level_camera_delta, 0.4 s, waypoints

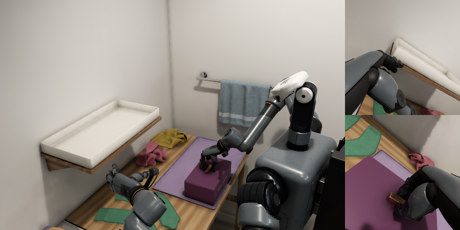R 142 858 1167, -3 100 0, -87 -3 49, 11, tips 17 32 124, 25 59 125, 6 60 124, -14 43 57. L -166 593 799, 9 28 95, 99 10 -12, 96, tips 17 13 122, 29 -106 123, 6 -107 125, -18 -107 121. Base. Camera 974, -2 43 90, 100 4 0

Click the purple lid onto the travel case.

R500520500500500499489t502517494i499490496m500494497r500500500 L499500501 B500500500
